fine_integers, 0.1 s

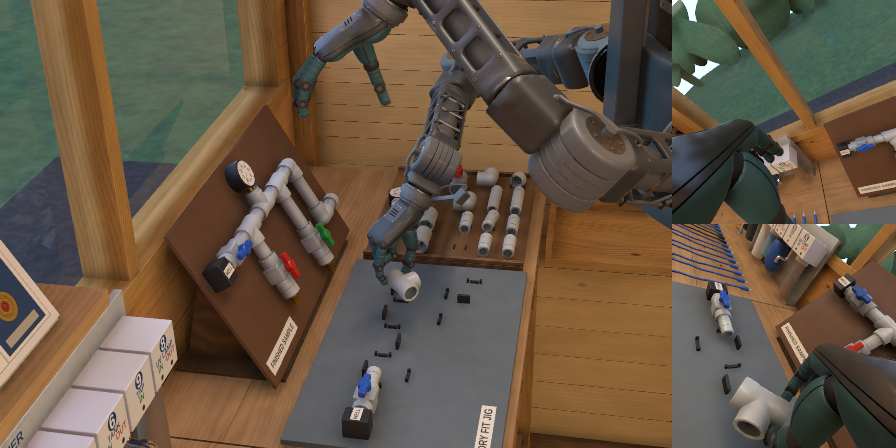R 469 -97 110, 0 0 -100, 91 41 0, 16, tips 15 25 124, 15 69 125, 6 44 63, -10 42 56. L 566 142 553, 0 0 -100, -100 0 0, 96, tips 15 12 123, 21 -106 124, 4 -106 125, -13 -107 122. Base. Camera 686 1536 1107, -6 -88 -47, -99 10 -5
46875,-9708,10961,17057,26363,-15,1626,1501,2539,12388,1535,6893,12502,634,4437,6292,-1022,4223,5645,56650,14247,55322,22217,-22199,-17,9600,1506,1197,12309,2111,-10564,12424,399,-10618,12530,-1256,-10691,12154,0,0,0

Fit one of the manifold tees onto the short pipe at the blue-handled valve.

48794,-4562,10961,20714,23494,35,119,1615,3998,12000,1728,5408,12097,634,4439,6284,-1020,4226,5637,56649,14267,55358,22217,-22198,-2,9600,1504,1195,12310,2112,-10563,12425,399,-10616,12531,-1257,-10692,12153,13,15,0
